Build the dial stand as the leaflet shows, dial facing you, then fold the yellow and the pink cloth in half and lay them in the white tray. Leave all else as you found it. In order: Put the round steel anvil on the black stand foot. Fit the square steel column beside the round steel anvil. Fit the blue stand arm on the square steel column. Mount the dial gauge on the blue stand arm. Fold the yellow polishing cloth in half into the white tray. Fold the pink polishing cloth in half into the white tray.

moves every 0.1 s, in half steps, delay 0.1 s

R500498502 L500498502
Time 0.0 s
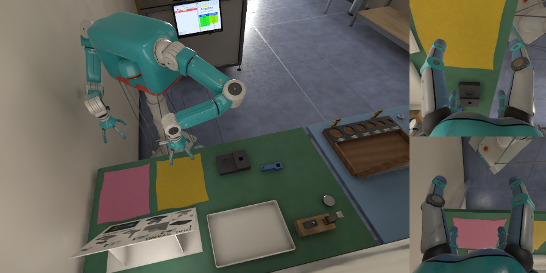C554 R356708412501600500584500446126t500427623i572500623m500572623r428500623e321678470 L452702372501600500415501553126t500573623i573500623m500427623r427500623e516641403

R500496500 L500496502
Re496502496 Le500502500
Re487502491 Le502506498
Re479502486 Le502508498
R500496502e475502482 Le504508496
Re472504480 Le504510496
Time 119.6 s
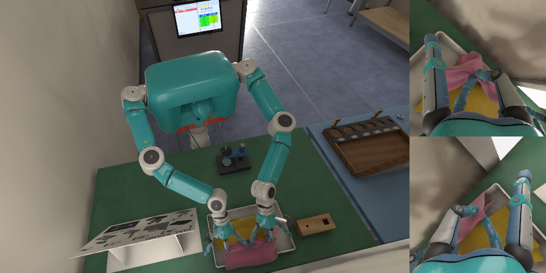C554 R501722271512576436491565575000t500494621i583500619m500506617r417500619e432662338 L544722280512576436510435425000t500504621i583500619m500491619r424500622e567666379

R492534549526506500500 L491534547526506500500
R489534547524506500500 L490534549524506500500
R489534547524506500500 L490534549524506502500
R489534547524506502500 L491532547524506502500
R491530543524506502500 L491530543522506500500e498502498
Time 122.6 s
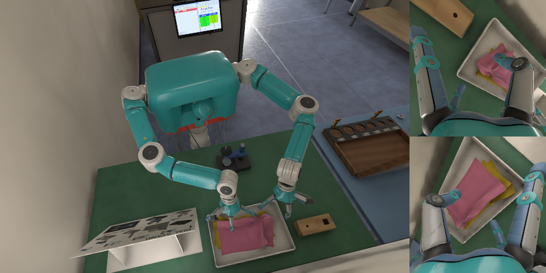C554 R507707298507594466498534594077t500455623i595500610m500545623r403500608e433651337 L562707309507594466503466406077t500545623i594500611m500455623r404500608e592651393

R477416562500496502500 L479414564498498500500
R472414558498494502500 L473416564498494500500
R466416557498494502500 L471418564498494500500i502500498r498500498
R460416555498492500500 L465416563498492502500
R456418553496490502500 L461416563498490502500
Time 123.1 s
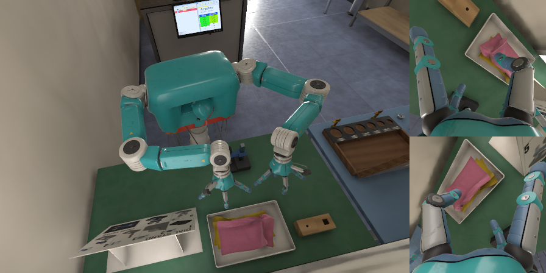C554 R500684314508593465493536593077t500455623i595500610m500545623r403500608e422638334 L556684326508593464507464407077t500545623i593500611m500455623r406500610e599639400

R452418552496488502500 L457418563496490502500i502500498
R450420550496488502500 L454420562496488502500
R448420550494488502500 L452420562496488502500
R449422548494488502500e455436511 L452422562496488502500i502500498
R455430543496488504500e459434515 L458430555496488502500
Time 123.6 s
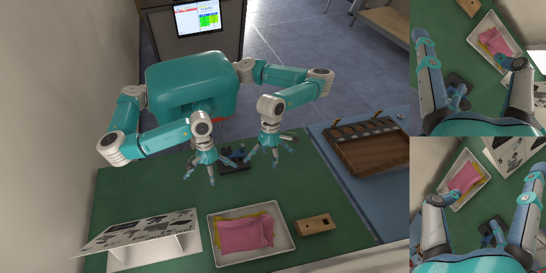C554 R487662327511591461482540590077t500455623i595500610m500545623r403500608e410624335 L544663342510592461518460410077t500545623i592500612m500455623r406500610e597627402

R461438539498490502500e467452514 L463440547496490500500i504500496
R472454528498494502500e473460514 L472456534498494500500
R481470517498496502500e479462516 L482470523500496502500
R491484509e489476511 L493482513
R498492504
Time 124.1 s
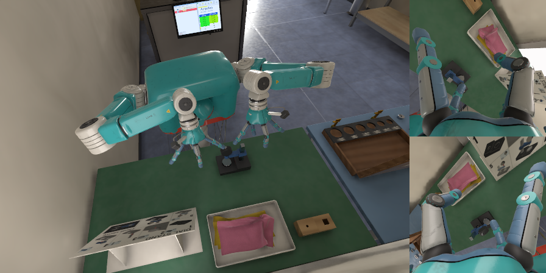C554 R478650335512591459475542587077t500455623i595500610m500545623r403500608e403613338 L536650352512591459525458413077t500545623i592500612m500455623r406500610e594620401

hold
L498498500
hold
R498498502
hold
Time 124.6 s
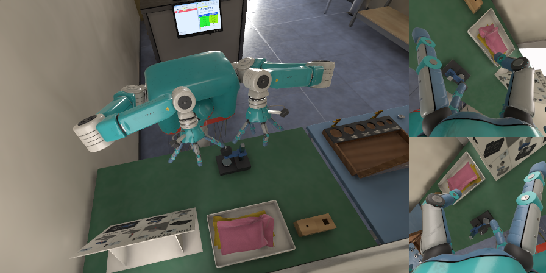C554 R479650335512591460475542587077t500455623i595500610m500545623r403500608e403613339 L536650352512591460525458413077t500545623i592500612m500455623r406500610e594619401

L500498502
hold
hold
hold
hold
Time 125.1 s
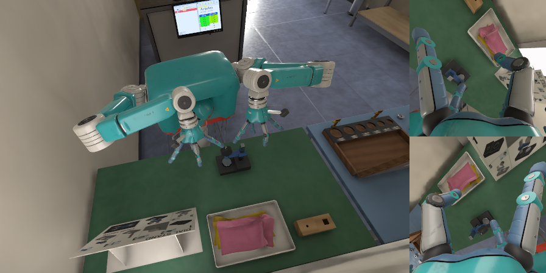C554 R478650335512591460475542587077t500455623i595500610m500545623r403500608e403613339 L536650352511591460525458413077t500545623i592500612m500455623r406500610e594620401

hold
hold
hold
hold
hold
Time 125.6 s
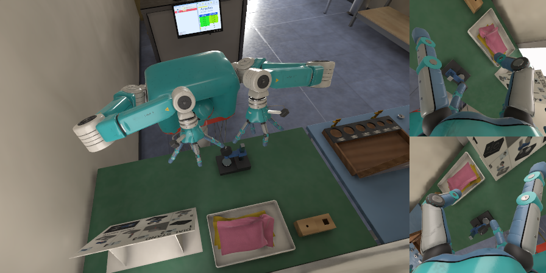C554 R478650335512591460475542587077t500455623i595500610m500545623r403500608e403613339 L536650352511591460525458413077t500545623i592500612m500455623r406500610e594620401

done
